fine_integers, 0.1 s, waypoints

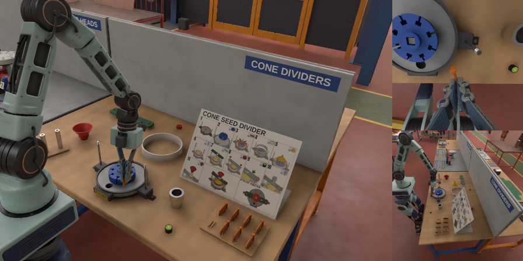R 338 -50 978, -21 -8 -97, 31 -95 1, 2. Base. Camera -275 -724 1714, 72 46 -52, 56 -83 5
33822,-5012,97806,30362,4830,-3382,184,0,0,0

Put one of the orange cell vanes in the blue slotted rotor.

34711,-187,97763,30265,5447,-3713,21,-23,-7,0
